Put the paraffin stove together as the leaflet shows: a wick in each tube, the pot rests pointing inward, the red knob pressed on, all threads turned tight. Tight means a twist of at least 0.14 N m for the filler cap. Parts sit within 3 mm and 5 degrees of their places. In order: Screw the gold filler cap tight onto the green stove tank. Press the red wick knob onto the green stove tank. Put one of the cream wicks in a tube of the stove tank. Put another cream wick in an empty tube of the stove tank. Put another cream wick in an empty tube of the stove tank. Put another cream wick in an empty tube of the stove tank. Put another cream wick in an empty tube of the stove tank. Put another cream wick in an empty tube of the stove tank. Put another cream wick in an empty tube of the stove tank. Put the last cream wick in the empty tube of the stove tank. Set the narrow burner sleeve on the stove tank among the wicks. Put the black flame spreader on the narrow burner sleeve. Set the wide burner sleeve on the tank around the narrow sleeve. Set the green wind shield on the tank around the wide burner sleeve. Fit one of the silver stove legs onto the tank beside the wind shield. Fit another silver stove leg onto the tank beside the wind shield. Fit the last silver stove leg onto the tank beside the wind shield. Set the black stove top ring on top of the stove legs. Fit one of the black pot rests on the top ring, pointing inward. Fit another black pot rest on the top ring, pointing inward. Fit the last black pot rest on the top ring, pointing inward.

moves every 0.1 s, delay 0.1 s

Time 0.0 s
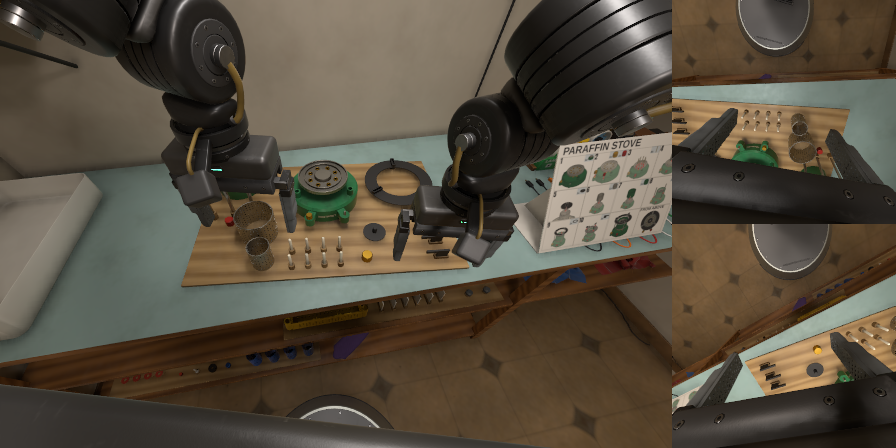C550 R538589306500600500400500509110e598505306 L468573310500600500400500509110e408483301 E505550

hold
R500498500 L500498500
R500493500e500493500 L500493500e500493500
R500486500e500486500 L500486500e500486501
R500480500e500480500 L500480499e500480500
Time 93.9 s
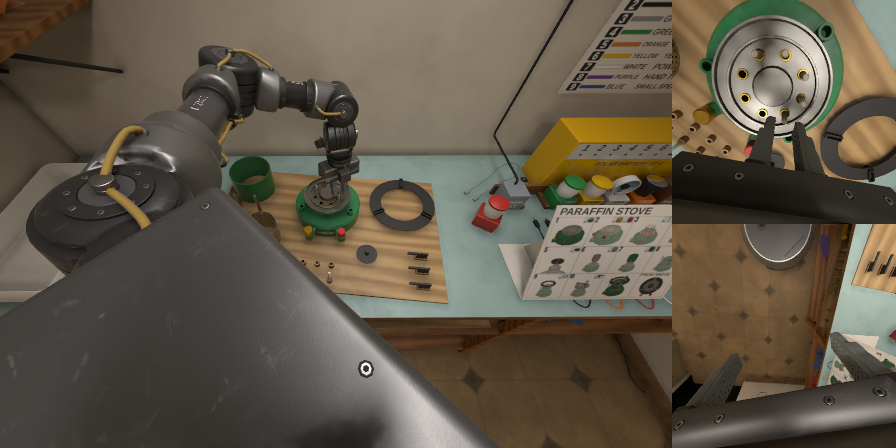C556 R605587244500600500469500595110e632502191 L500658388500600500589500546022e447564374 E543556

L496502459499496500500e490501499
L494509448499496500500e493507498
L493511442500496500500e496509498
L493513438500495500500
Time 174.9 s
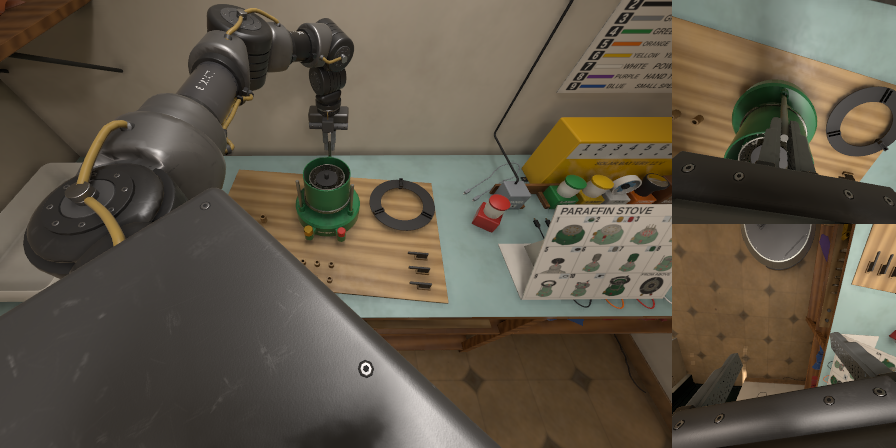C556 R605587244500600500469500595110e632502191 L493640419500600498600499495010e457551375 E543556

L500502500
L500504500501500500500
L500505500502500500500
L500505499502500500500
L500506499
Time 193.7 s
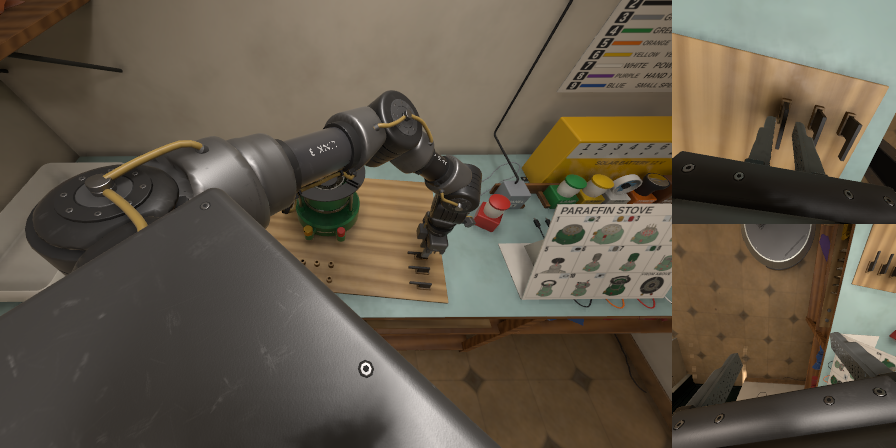C556 R605587244500600500469500595110e631501191 L566681348500600499490499401023e519572347 E543556

hold
L499505500
L499511500
L499515500
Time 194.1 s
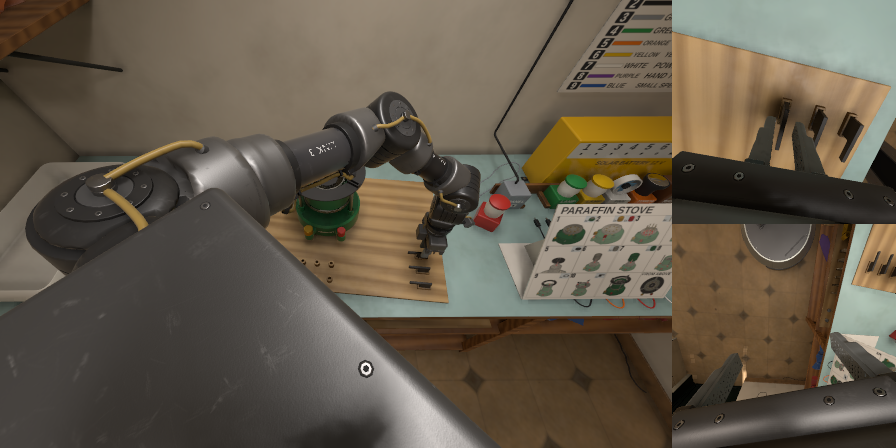C556 R605586244500600500469500595110e631501191 L566683348500600500490500400023e519574347 E543556

L499513500
L499509500
L500504500500499500477
hold
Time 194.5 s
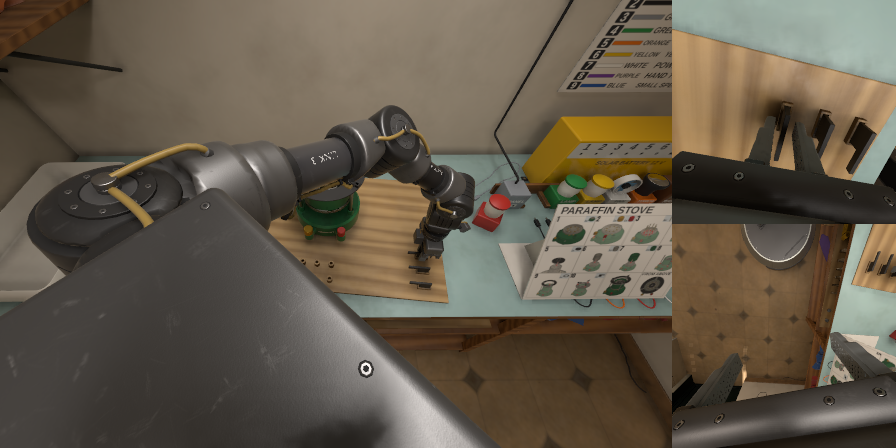C556 R605586244500600500469500595110e631501191 L566687348500600500490500400023e519577345 E543556

L500501500500500500500
hold
hold
hold
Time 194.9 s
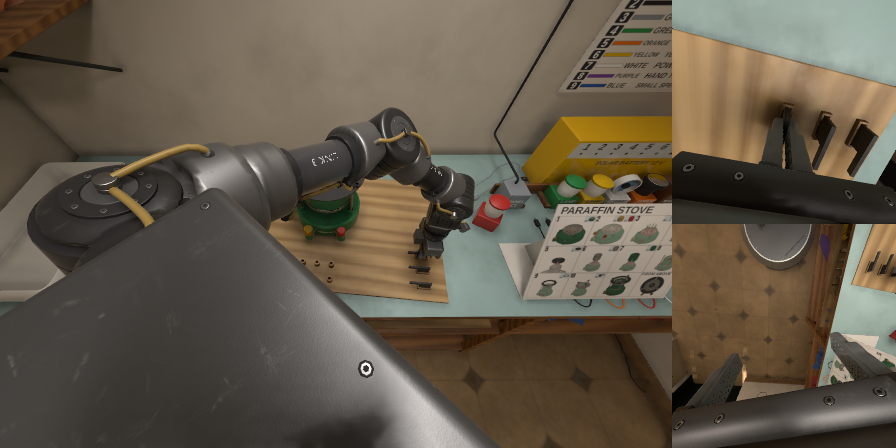C556 R605586244500600500469500595110e631501191 L566688349500600500491500400005e519577345 E543556

L500498500
L500489500
L500476500
L498460503500499500500
L494449506500497500500
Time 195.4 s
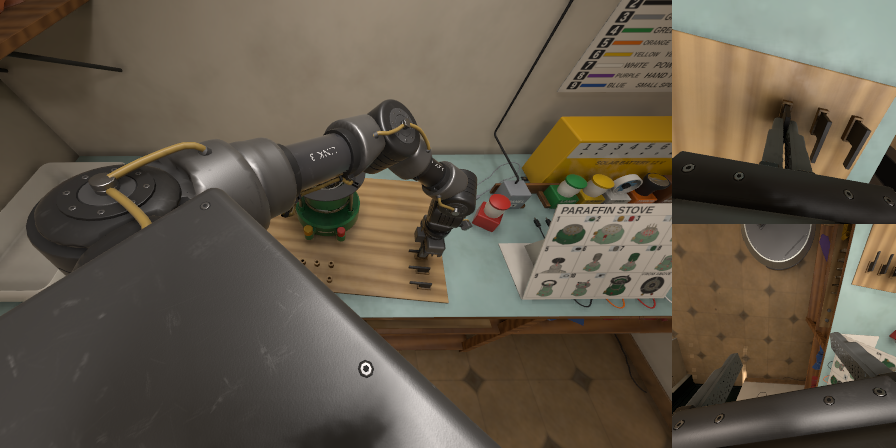C556 R605586244500600500469500595110e631501191 L566683348500600500491500400005e518573347 E543556

L488446514500491500500
L481449524499486500500
L473458534499481501500
L467466540499478501500
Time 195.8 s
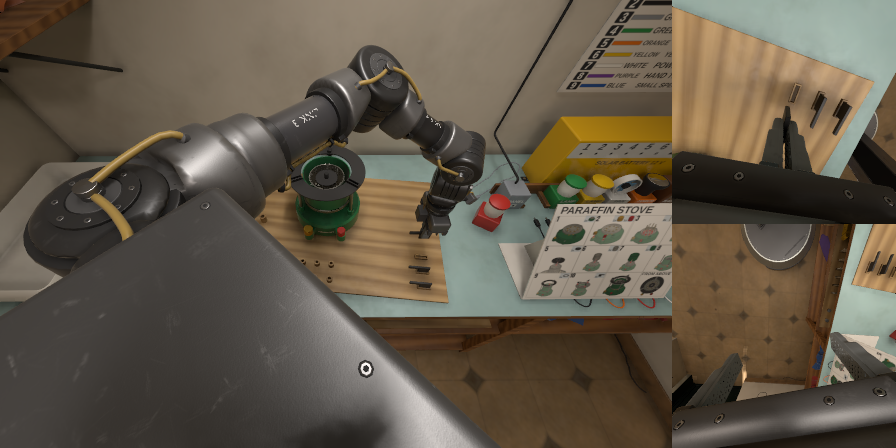C556 R605586244500600500469500595110e631501191 L560659356501600500506500400005e506555360 E543556

L465471543500476500500
L465473544500475500500
L464473545500475501500
L464474544500475501500
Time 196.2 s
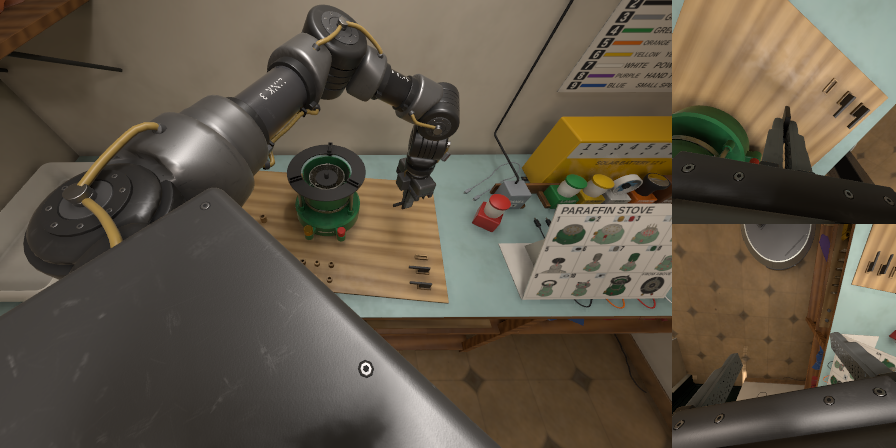C556 R605586244500600500469500595110e631501191 L545647374500600500541500409005e489548369 E543556

L465474544500475500500
L465474544500475500500
L463474544500475500500
L462475543500475500500
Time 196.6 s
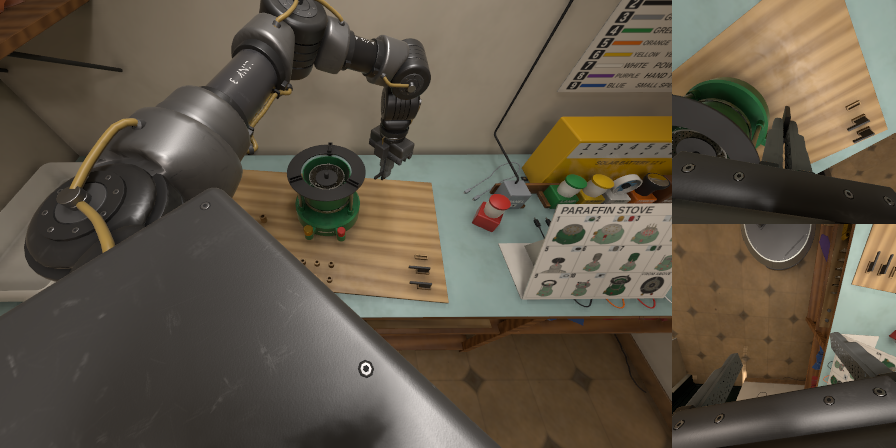C556 R605586244500600500469500595110e631501191 L530636393500600500571500430005e475543373 E543556

L460477541500474501500
L457479540500474501500
L454484534500475501500
L453491527501476500500e473491502
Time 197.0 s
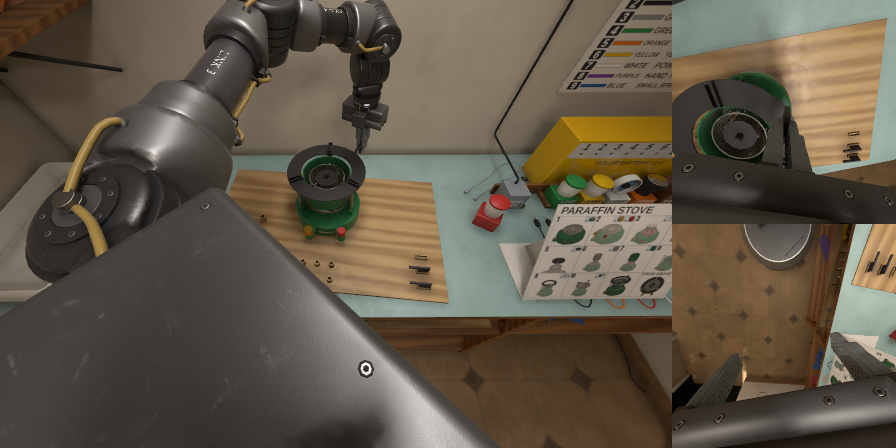C556 R605586244500600500469500595110e631501191 L515627408500600499590500457005e468540374 E543556

L456499520501480500500e472493501
L464508513500485500500
L477516507500490500500
L489520503500495501500
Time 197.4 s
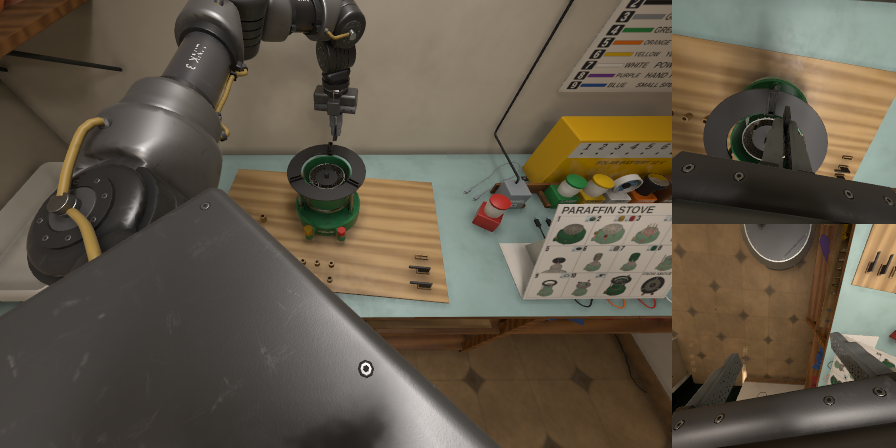C556 R605586244500600500469500595110e632501191 L496627418500600500599499488005e456540375 E543556

L496514501
hold
hold
hold
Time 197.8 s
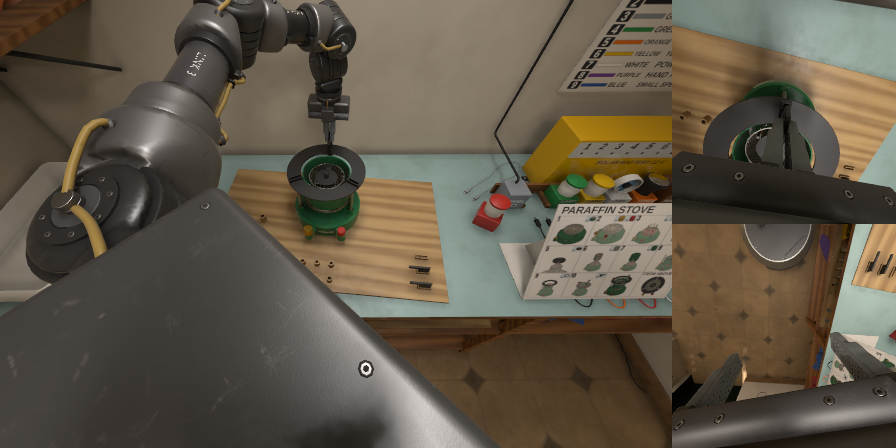C556 R605586244500600500469500595110e631501190 L493632418499600500600500490005e456542375 E543556

hold
hold
L500501500
L500504500
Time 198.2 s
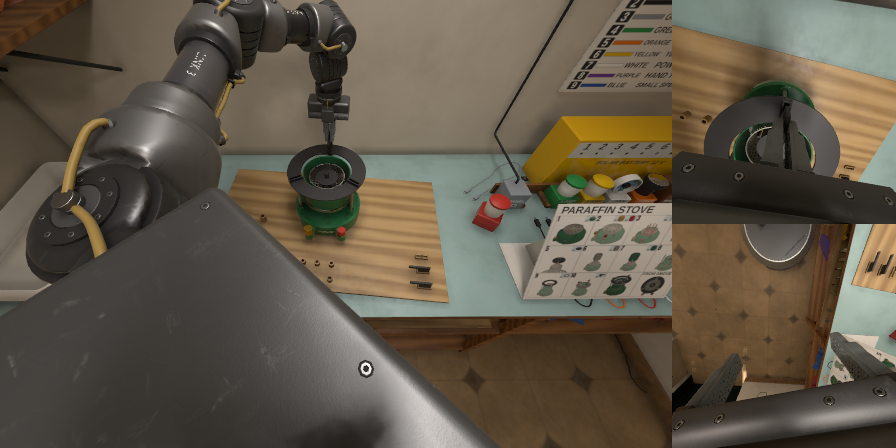C556 R605586244500600500469500595110e631501191 L494631418500600500599500490005e456542375 E543556

L499505499
L499505499
L500505500
L500506500
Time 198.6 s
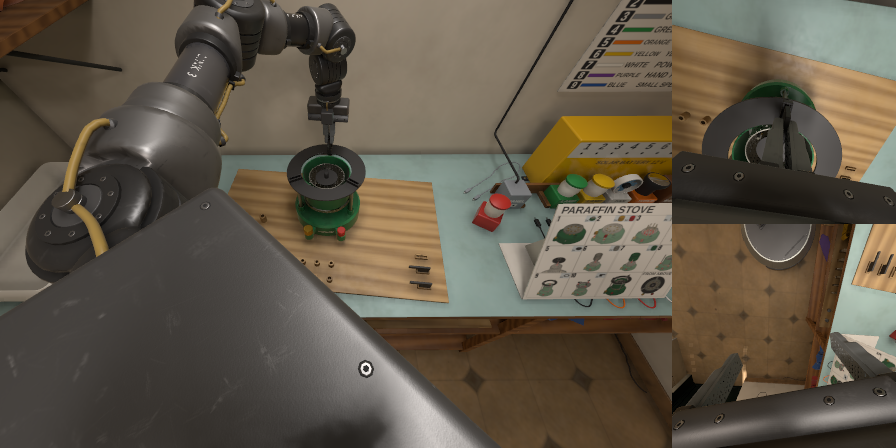C556 R605586244500600500469500595110e631501191 L493634418499600500600500490005e456543375 E543556

L500506500
L500506500
L500504500
hold
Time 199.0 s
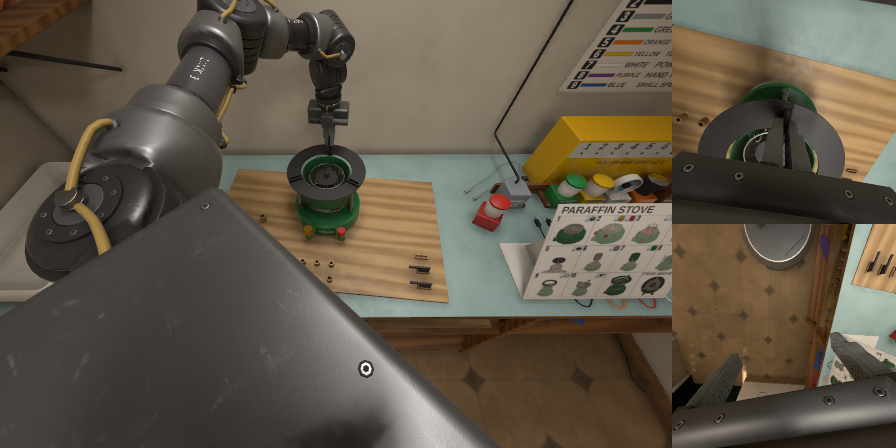C556 R605586244500600500469500595110e631501191 L493636418500600500599500490005e456545375 E543556

hold
hold
L500501500500500500517
hold
hold
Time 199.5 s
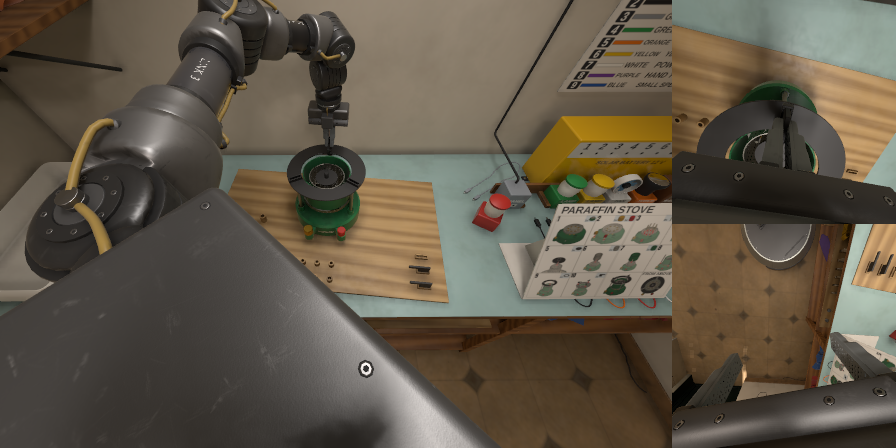C556 R605586244500600500469500595110e631501191 L493636418500600500599500490005e456545375 E543556

hold
L500498500
L500489499
L501478499
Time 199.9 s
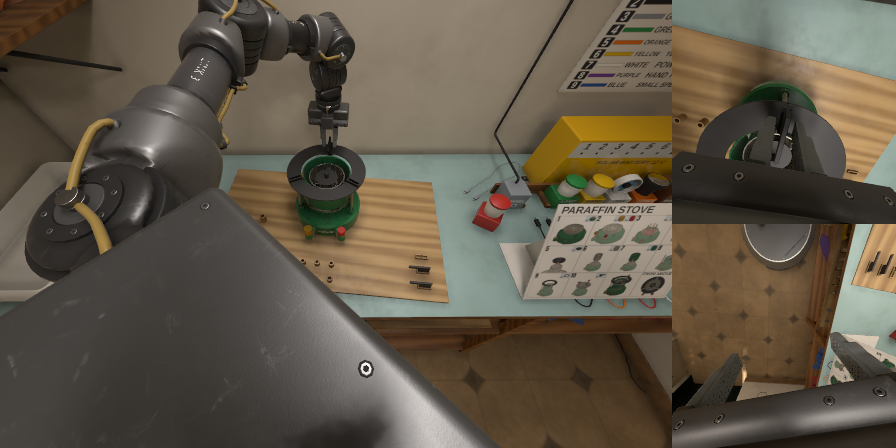C556 R605586244500600500469500595110e631501190 L493636418500600500599500490022e456545375 E543556

L504470496500502500500
L507470491500505500500
L515481482500509500500
L523496473500514500500
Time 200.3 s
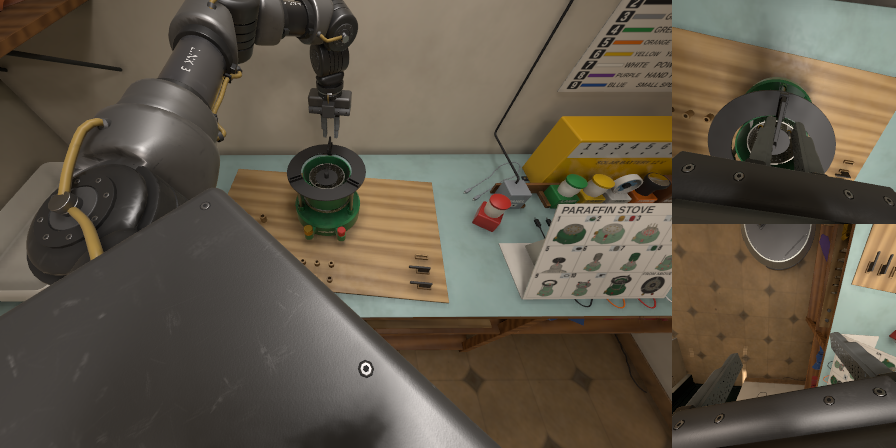C556 R605586244500600500469500595110e631501191 L496624416500600500599500485022e454537374 E543556

L530509465500519500500
L536515459500522500500
L540519455499524500500e521503500
L539519455499525500500
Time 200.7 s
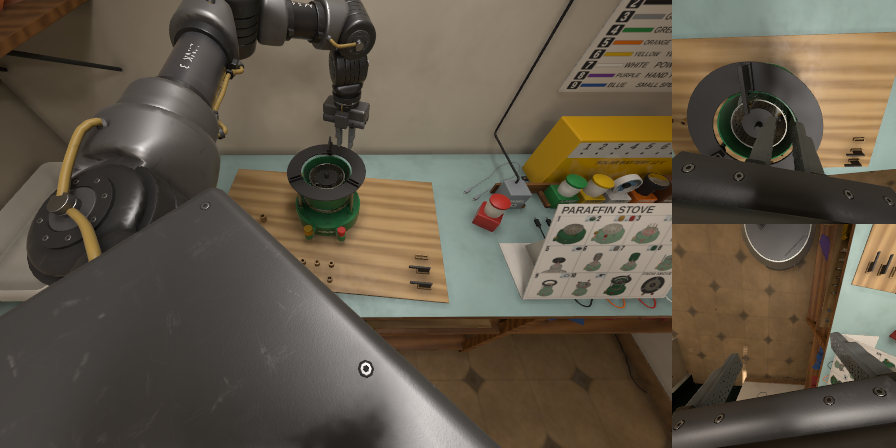C556 R605586244500600500469500595110e631501191 L507627402500600501592501461022e457538374 E543556

L540519454500525500500
L539519455500524499500
L539518455499524499500
L538519455499524500500
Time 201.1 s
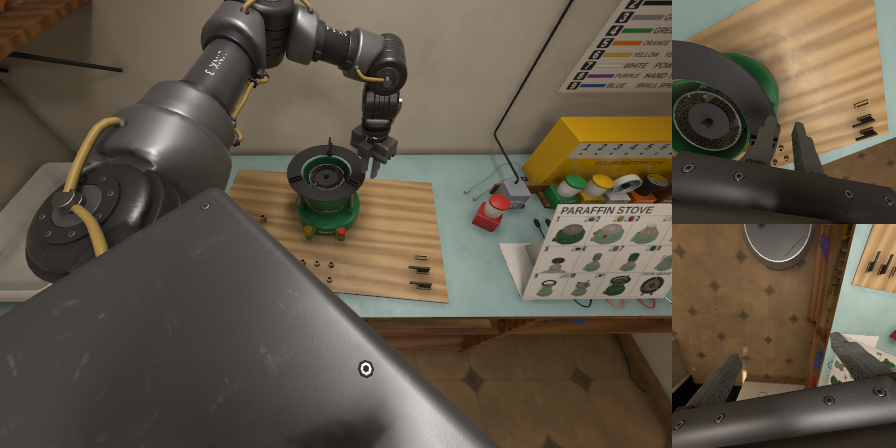C556 R605586244500600500469500595110e631501191 L526637381500600500569500428022e473543373 E543556

L539519455500525500500e542508490
L540519454500525500500e546508486
L539519454500525500500e546511483
L539519454500525499500e546511479
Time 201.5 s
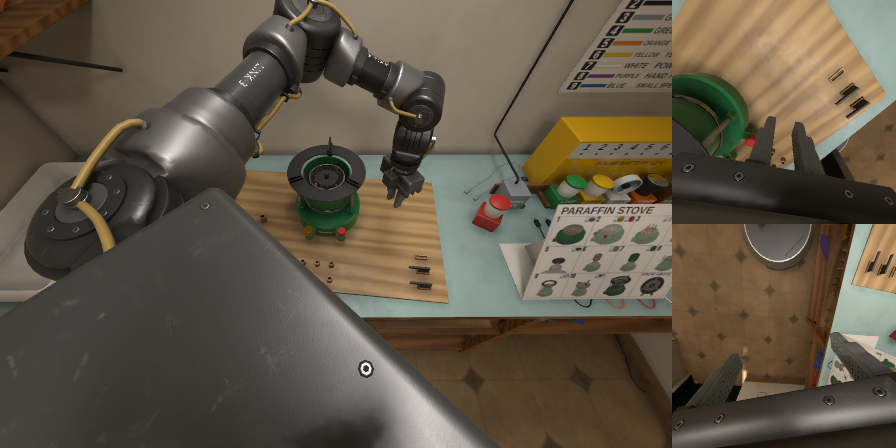C556 R605586244500600500469500595110e631501191 L543646362499600500538500408022e493547367 E543556

Re500500501 L538519456500524499500e545513477
L538522456500523500500e545515473
Re499500500 L533530462500520500500
L526538470500517500500
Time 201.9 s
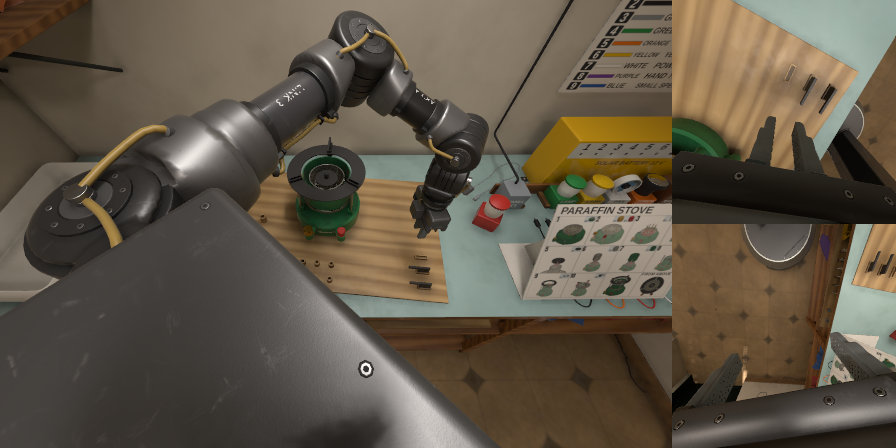C556 R605586244500600500469500595110e631501191 L557652345500600500508500400022e508550359 E543556

L517546481500511499500
L507553491500505499500
L501545498
L499534500
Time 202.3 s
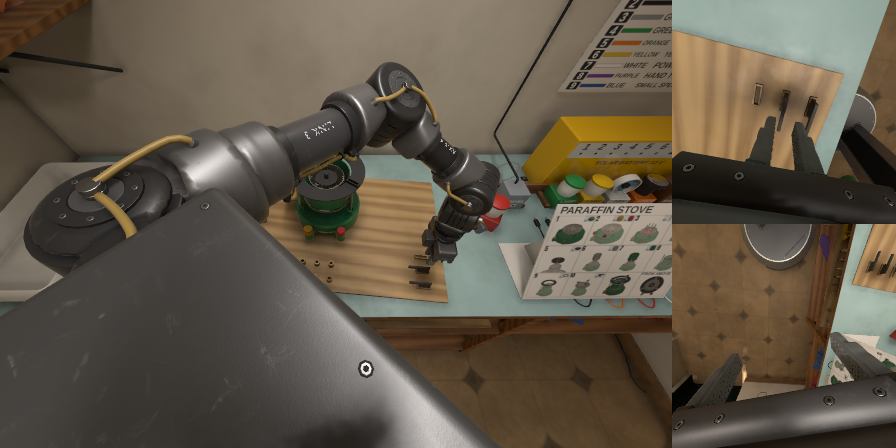C556 R605586244500600500469500595110e631501191 L565672336499600500491500400022e519564349 E543556

L499518501
hold
hold
hold
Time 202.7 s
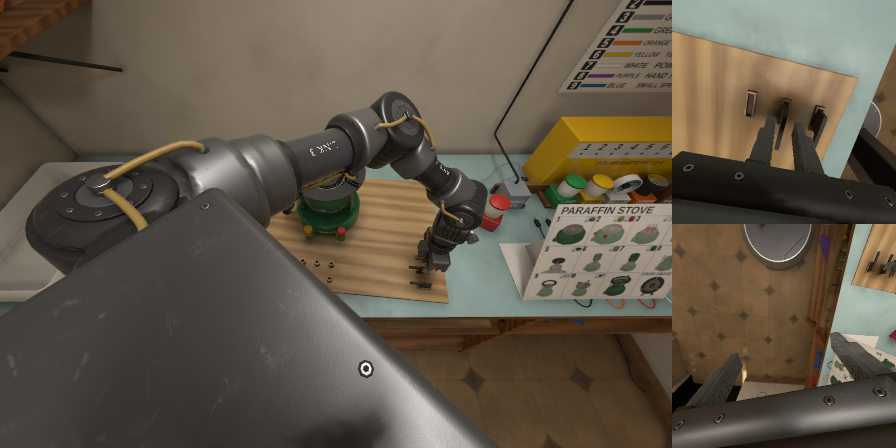C556 R605586244500600500469500595110e631501191 L565681336500600500490500400022e520572347 E543556

L499506501
L499512501
L499514500
L500512500
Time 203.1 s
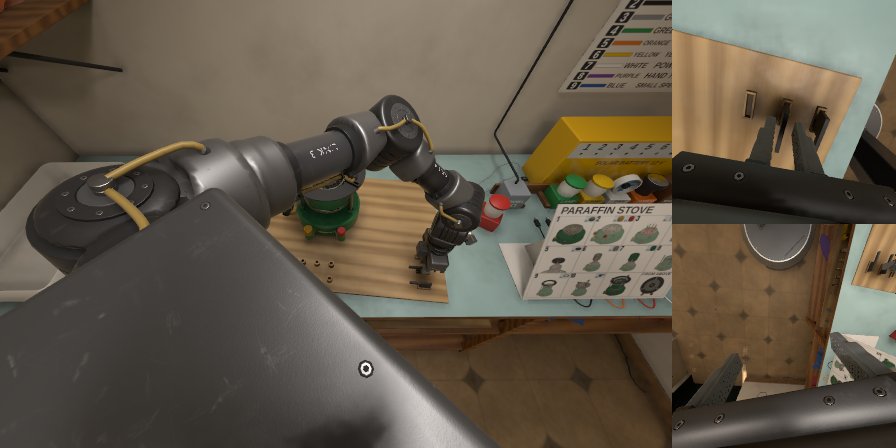C556 R605586244500600500469500595110e631501191 L565684336500600500491500400022e520575345 E543556

L500509500
L500505500500500500478
hold
hold
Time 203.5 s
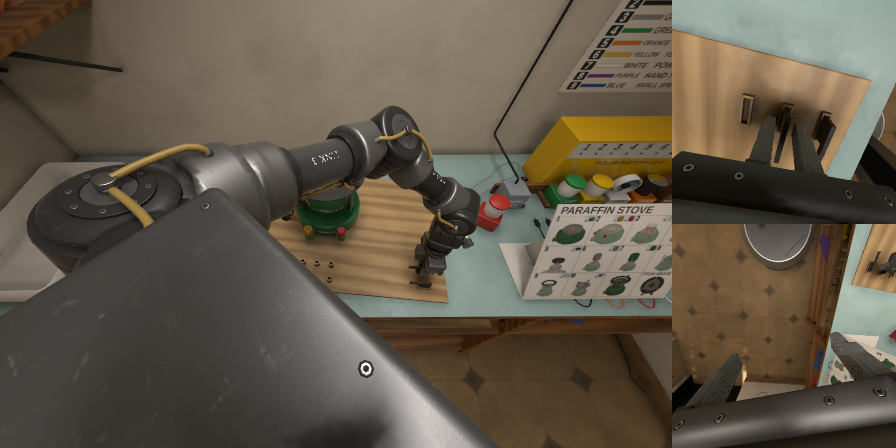C556 R605586244500600500469500595110e631501191 L565688336500600500491500400022e520577344 E543556

hold
hold
hold
L500498500
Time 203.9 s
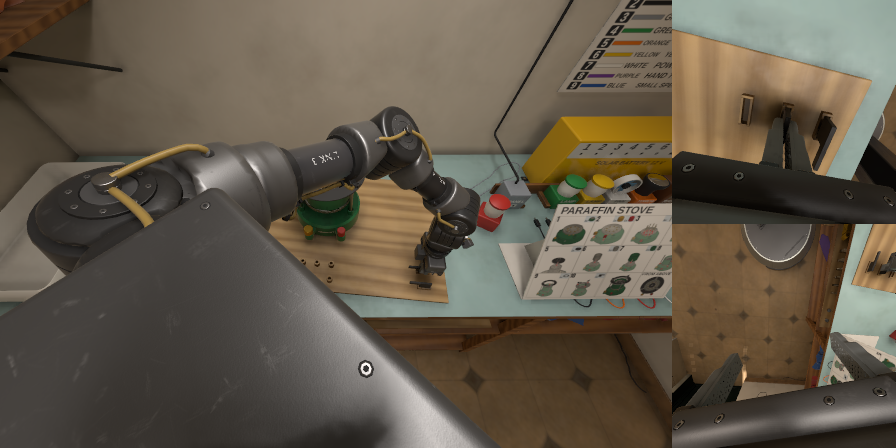C556 R605586244500600500469500595110e631501191 L565688336500600500491500400005e520577344 E543556

L500489500
L499477501
L494465505500502500500
L487458510500504500500
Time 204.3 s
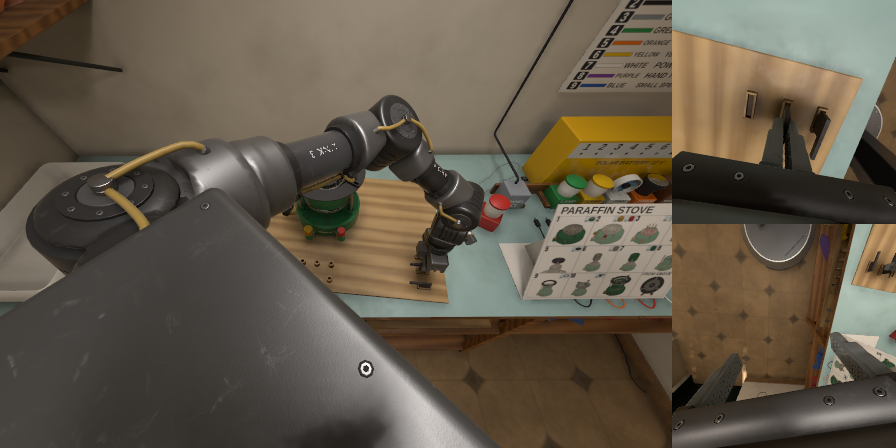C556 R605586244500600500469500595110e631501191 L564681336500600500490500400005e519573346 E543556

L478458518499506501500
L469461526499508501500
L463464530499510501500
L461465532500510500500
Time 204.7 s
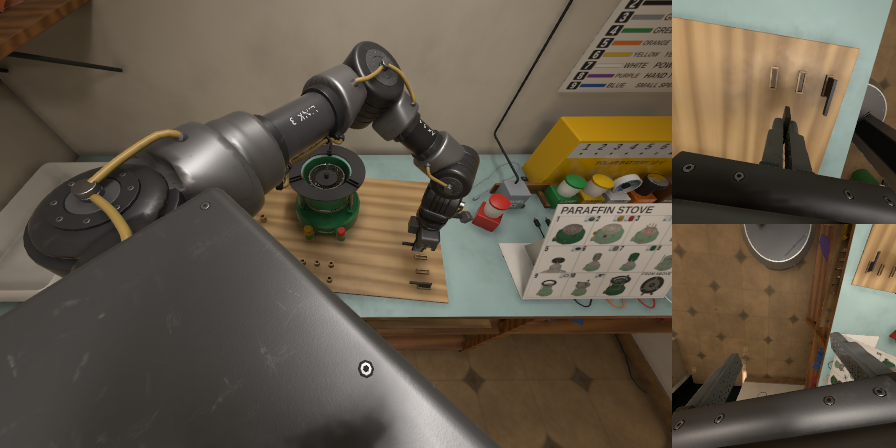C556 R605586244500600500469500595110e631501191 L552662346500600500478500402005e506555360 E543556

L460466533500510500500
L460466533500511501500
L462466531500511501500e455475517
L462466531500510501500e454478514
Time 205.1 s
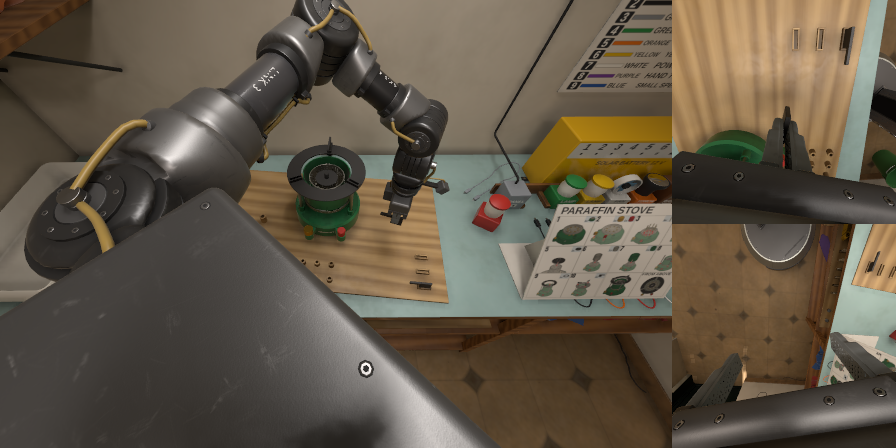C556 R605586244500600500469500595110e631501191 L536648360500600500463500407005e487542369 E543556

L462466532500510500500
L462466532499511500500
L464468529499510501500e454486506
L466471527500509501500
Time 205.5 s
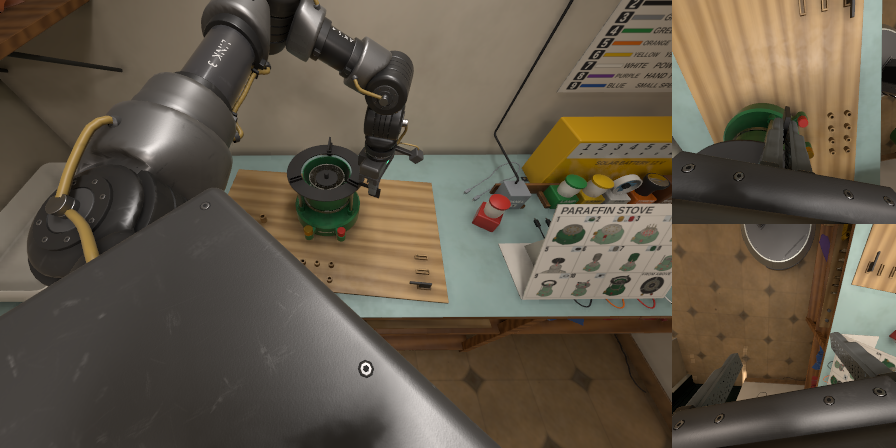C556 R605586244500600500469500595110e631501191 L522635372501600500451500413005e471535373 E543556

L472481523501507501500
L480492517500505500500
L488505511500503500500
L494513506500502501500
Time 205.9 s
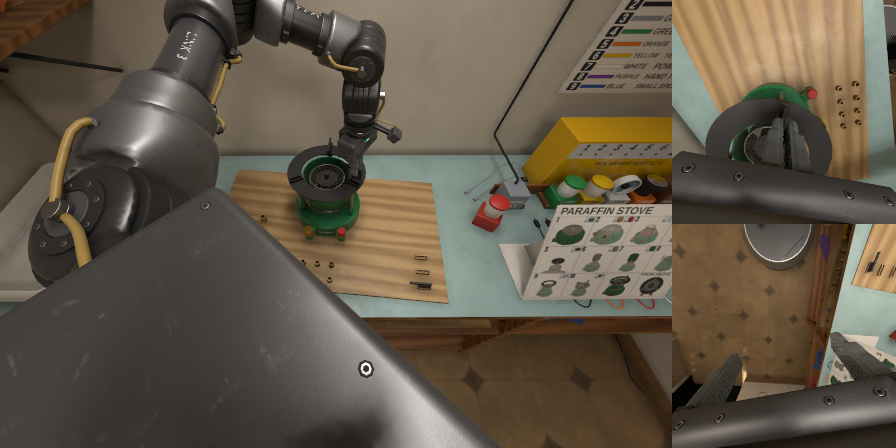C556 R605587244500600500469500595110e632501191 L511629381501600500443500418005e456533374 E543556

L498512502
hold
hold
hold
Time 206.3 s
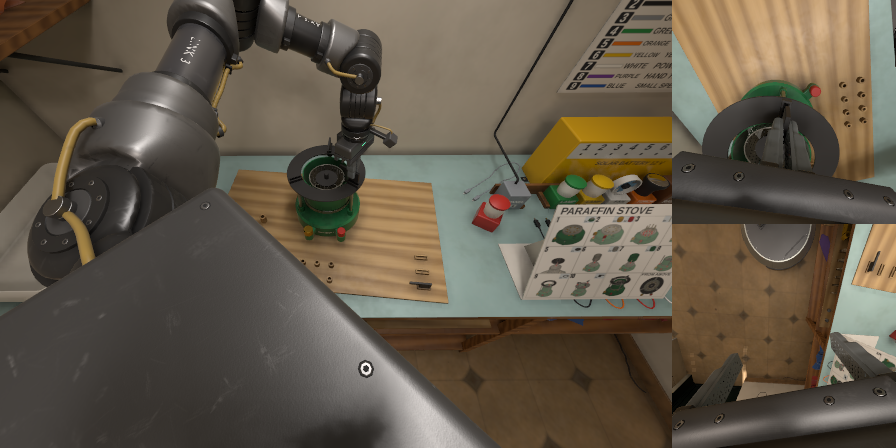C556 R605587244500600500469500595110e631501191 L510633381499600500442499419005e457534374 E543556

hold
hold
L500501501
L500503501
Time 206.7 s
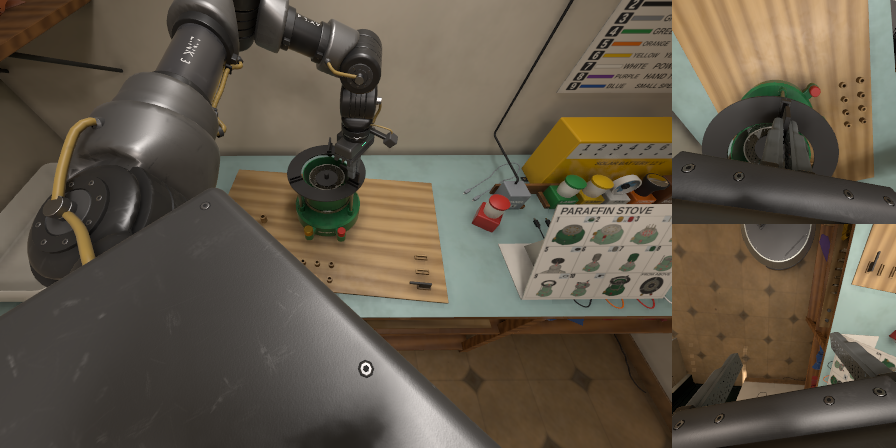C556 R605587244500600500469500595110e631501191 L510632381500600500442499419005e457534374 E543556

L500505501
L500505501
L500505500
L500506500
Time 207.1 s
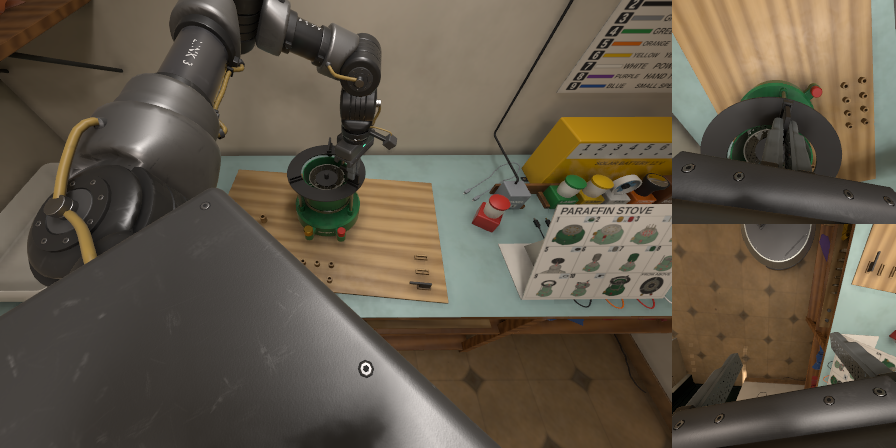C556 R605587244500600500469500595110e631501191 L510634382500600500442499419005e457536374 E543556

L500506500
L500506500
L500504500
L500502500
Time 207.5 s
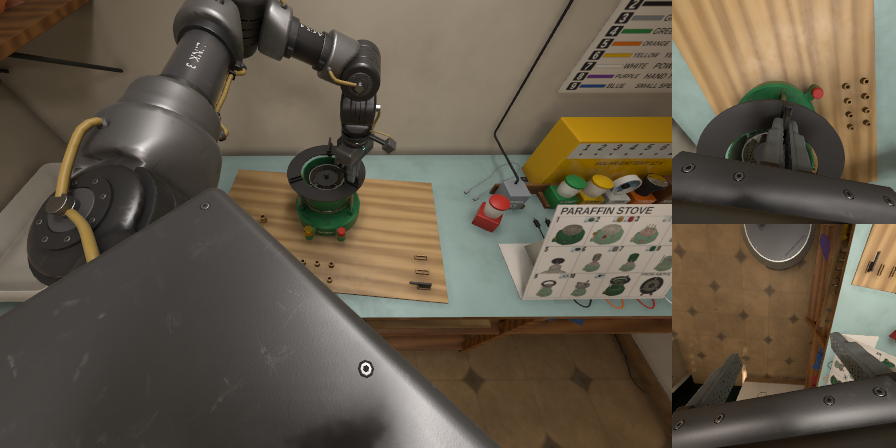C556 R605587244500600500469500595110e631501191 L510637382499600500442499419005e458537374 E543556

hold
hold
L500500500500500500517
hold
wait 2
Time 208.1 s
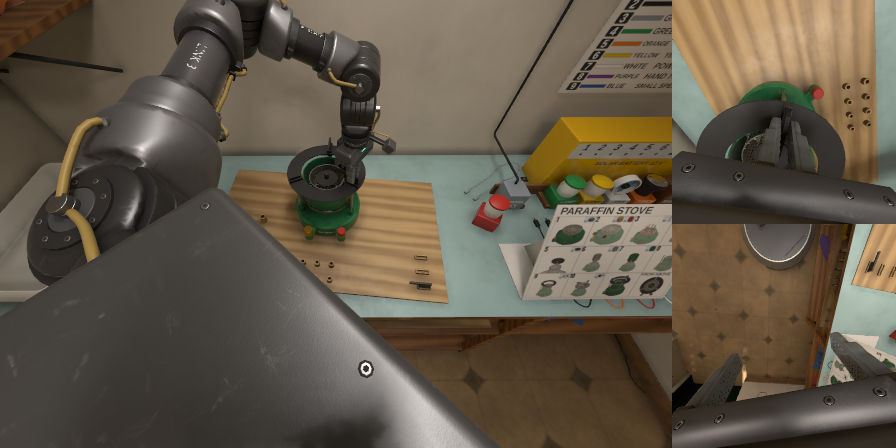C556 R605587244500600500469500595110e631501191 L510637382500600500442499419022e458537374 E543556

L500495499
L500485499
L501478499
L503477496500499500500
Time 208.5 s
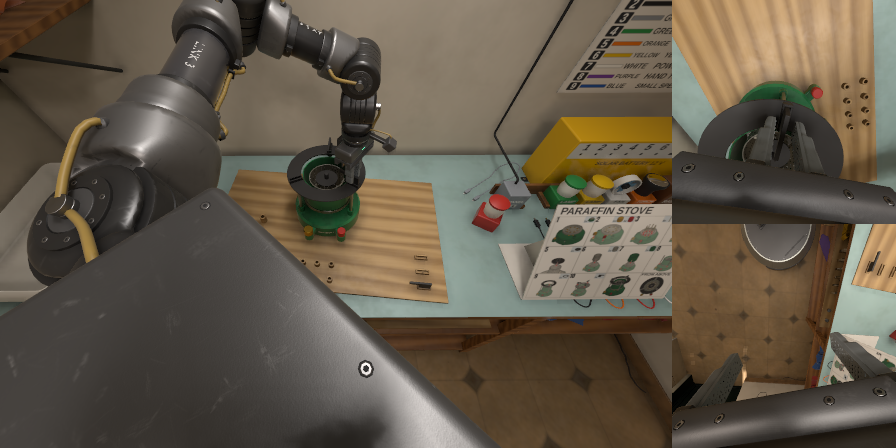C556 R605587244500600500469500595110e631501191 L510635382500600500442500419022e457536374 E543556

L507485491500498500500
L513498485500496500500
L521512478500494500500
L527522471500492500500
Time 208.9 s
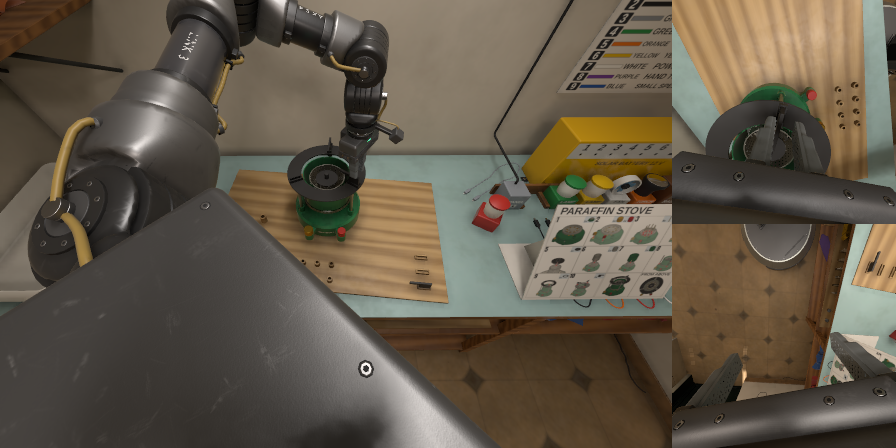C556 R605587244500600500469500595110e632501191 L514629377500600500446500416022e461534374 E543556

L532528466500491500500e537515498
L533531463500491500500
L534531463500491500500
L534530462500491500500
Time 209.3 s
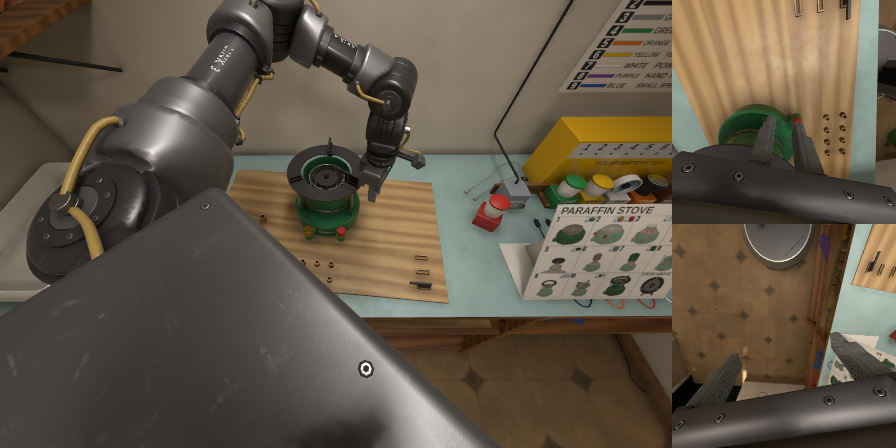C556 R605586244500600500469500595110e631501191 L526639365500600500455500411022e474539373 E543556

L534530462500491499500
L534531463500490499500
L534531463500490499500
L533531463500491500500
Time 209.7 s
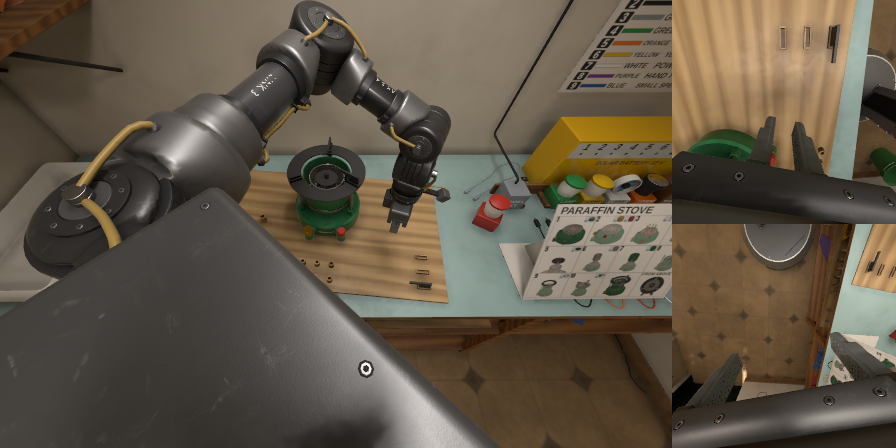C556 R605586244500600500469500595110e631501191 L542654347500600500470500405022e497554365 E543556

L533530463500491500500
L533529463500491499500e539527471
L532531465500491499500e536526469
L526532471500492500500
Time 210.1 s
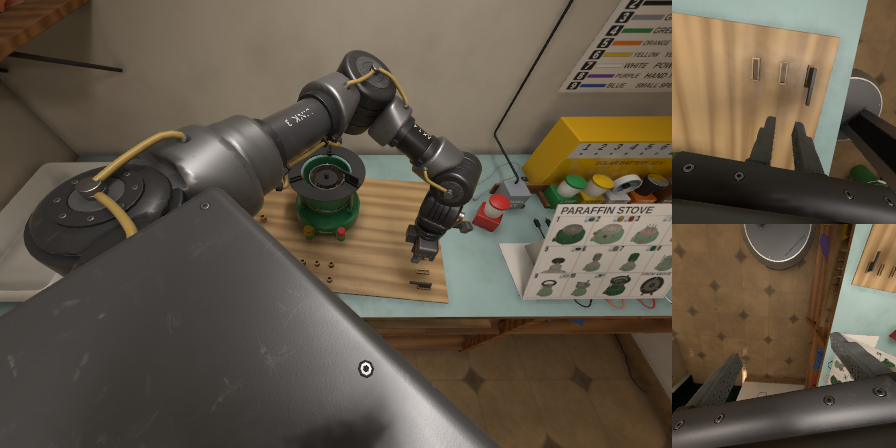C556 R605587244500600500469500595110e631501191 L557668331500600500483500401022e513566353 E543556

L519531478500495500500
L510527489501497499500
L504520496
L500510499
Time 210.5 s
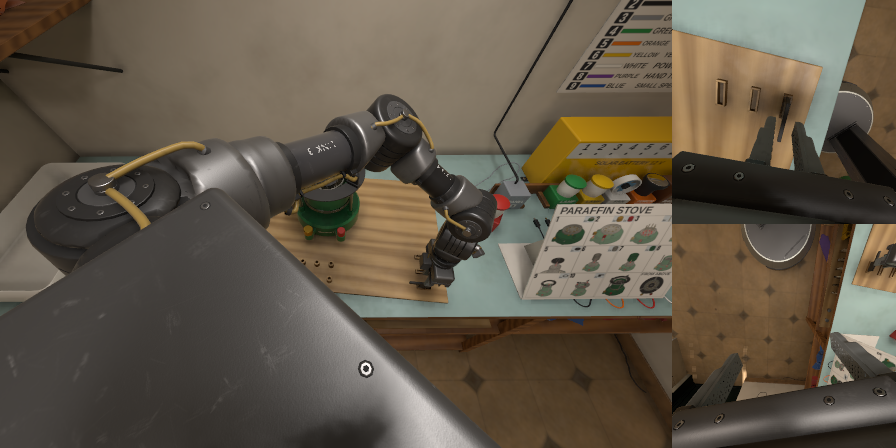C556 R605587244500600500469500595110e631501191 L563679324499600500491500400022e519574346 E543556

hold
hold
hold
L500505500
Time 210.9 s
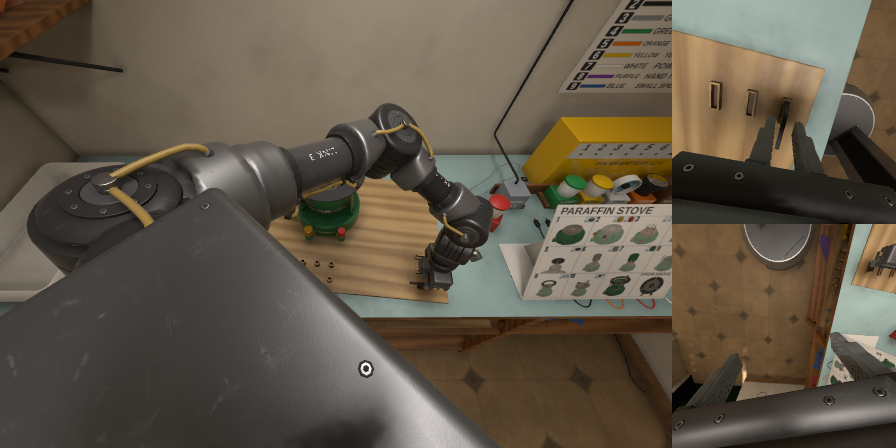C556 R605587244500600500469500595110e631501191 L564682323500600500491500400022e520576345 E543556

L499511500
L499514500
L500513500
L500509500
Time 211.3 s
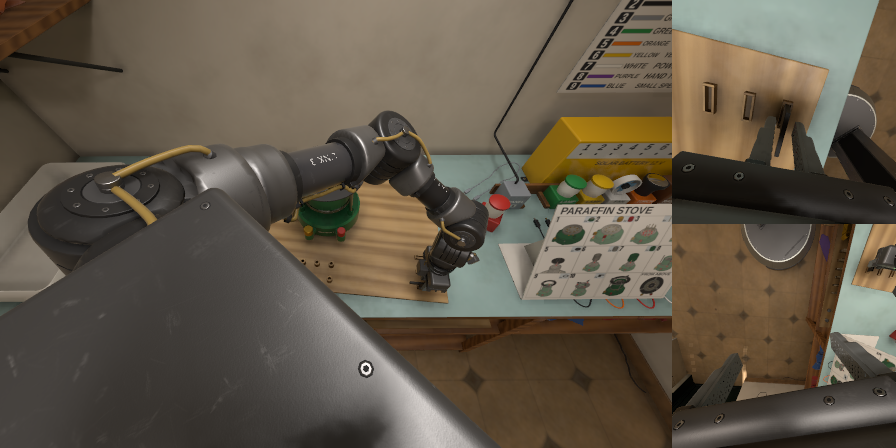C556 R605587244500600500469500595110e631501191 L564686323500600500491500400022e520579344 E543556

L500505500500500500478
hold
hold
hold
